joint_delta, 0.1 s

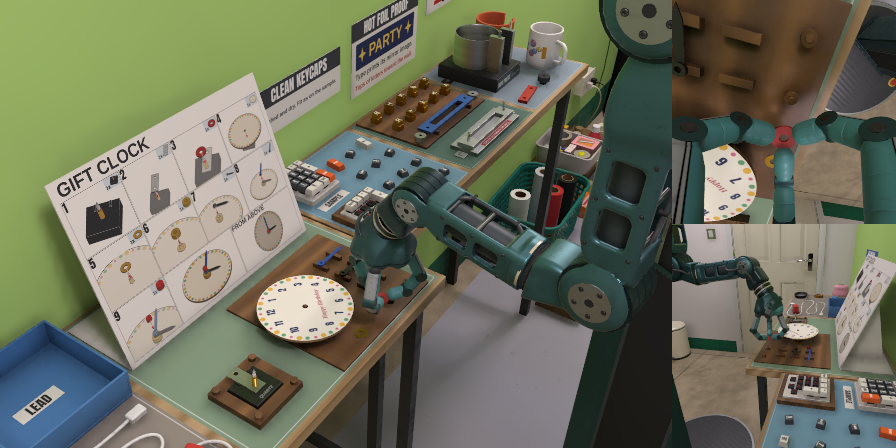R joints 68 -7 106 -7 -59 -169, 193 -307 25, 0 0 -100, -21 98 0, 18, tips 0 -17 136, 15 9 136, -15 9 136. Torso joints 815. Base. Camera 674 491 852, -36 -72 -59, -89 45 0

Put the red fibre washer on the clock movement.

R461509558478427531485t500502498i495497497m505497497 B500500500
